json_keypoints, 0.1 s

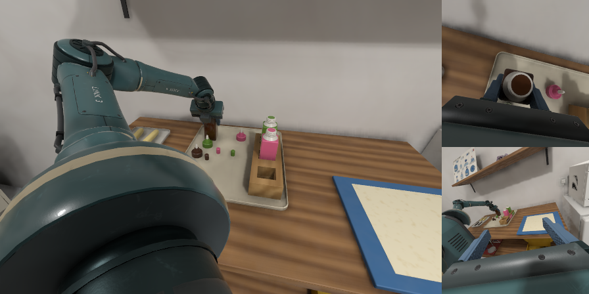R 337 -280 289, 36 93 -7, 93 -37 -7, 110. L 376 718 77, 37 47 -80, 78 -62 0, 48. Base. Head 61 34. Camera 72 78 428, 40 73 -56, 88 -48 0
{"right": {"points": [293.1, -391.9, 297.6, 276.5, -256.5, 294.1, 397.0, -304.3, 284.4]}, "left": {"points": [331.4, 661.2, 172.7, 402.7, 696.5, 76.6, 349.4, 738.9, 76.7]}, "base": [0.0, 0.0, 0.000], "head": [1.073, 0.589]}

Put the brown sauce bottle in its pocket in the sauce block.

{"left": {"points": [331.5, 661.2, 178.7, 401.6, 697.3, 82.5, 350.4, 738.1, 82.8]}, "base": [-0.1, -0.2, 0.000]}
